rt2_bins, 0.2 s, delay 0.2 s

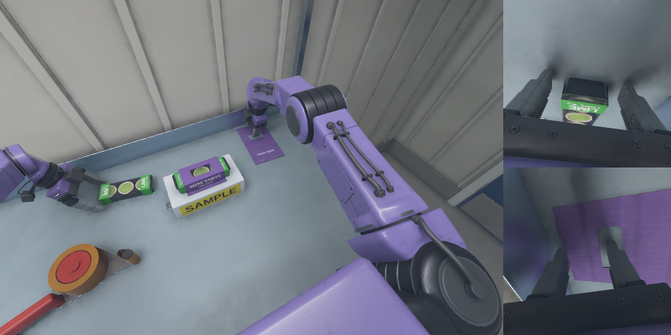R 717 -350 22, 29 -2 -96, -95 7 -29, 50. L 659 225 20, -7 -43 -90, 98 -18 1, 88. Base. Camera 117 -35 605, 56 -29 -78, -46 -89 0

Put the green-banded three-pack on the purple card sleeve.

0 128 128 128 128 128 128 118 128 128 128 128 128 128 146 128 128 128
